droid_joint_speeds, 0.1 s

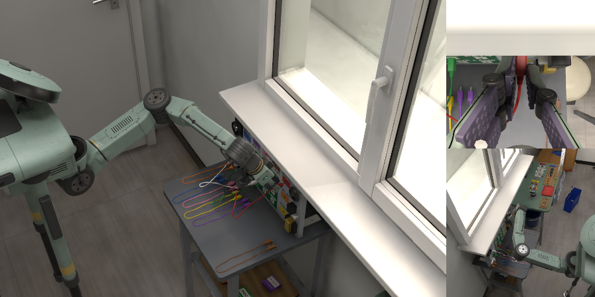R joints -9 108 88 91 -77 -85 -78, 782 -342 965, 53 -4 -85, -8 -100 0, 11. Torso joints 618. Base. Camera -63 -1390 2361, 39 63 -68, 84 -54 -1

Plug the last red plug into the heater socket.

[0.02, -0.01, 0.01, -0.07, 0.01, 0.01, 0.05, 1.00, 0.000, 0.000, 0.000, 0.00]
